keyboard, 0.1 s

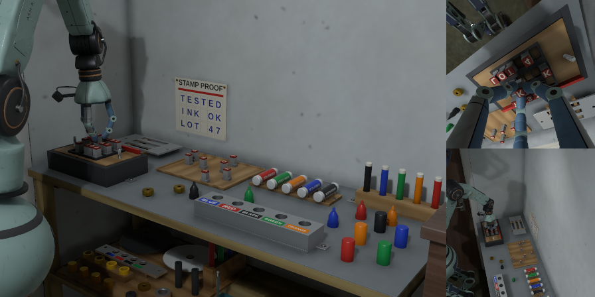R -338 412 1450, 6 100 -3, 16 2 99, 13, tips 0 -14 146, 10 6 146, -14 9 146. Base. Camera 517, 0 29 96, 100 -1 0

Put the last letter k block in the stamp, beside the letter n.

> f3 x12
